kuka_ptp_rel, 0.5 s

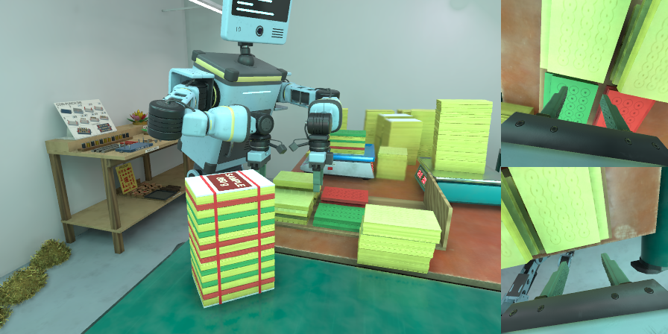R joints 100 55 -94 132 -103 86 55, 347 -214 113, -2 -1 -100, 39 -92 0, 61. L joints 105 -8 -97 61 -94 82 -88, 510 -98 112, 1 1 -100, -38 92 0, 61. Torso joints 447. Base. Camera 1033 -987 464, -66 70 -27, 73 68 -2

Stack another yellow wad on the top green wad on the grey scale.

R: PTP_REL {A1 -5.15, A2 -1.63, A3 -2.48, A4 -3.76, A5 -6.41, A6 -3.61, A7 -0.83}
L: PTP_REL {A1 -4.14, A2 -1.34, A3 -2.46, A4 -2.86, A5 -2.28, A6 -3.62, A7 -0.66}
